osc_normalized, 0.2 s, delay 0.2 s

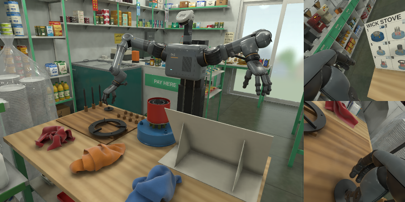R 461 -407 75, 1 -1 -100, 93 -37 2, 28, tips 16 25 123, 26 70 125, 6 69 124, -13 40 66. L 399 522 333, 0 0 -100, -70 -71 0, 96, tips 17 13 122, 29 -106 123, 6 -107 125, -18 -107 121. Camera 1417 636 579, -78 -53 -33, -57 82 2

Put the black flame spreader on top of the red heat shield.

[0.001, -0.003, 0.000, 0.004, -0.001, 0.001, 0.41, 0.000, 0.000, 0.000, 0.000, 0.000, 0.000, 0.000, 0.000, 0.000, 0.000, 0.000, 0.000, 0.000, 0.000, 0.000, 0.000, 0.000, 0.000, -1.00, 0.000, 0.000, 0.000, 0.000, 0.000, 0.000, 0.000, 0.000, 0.000, 0.000, 0.000, 0.000]
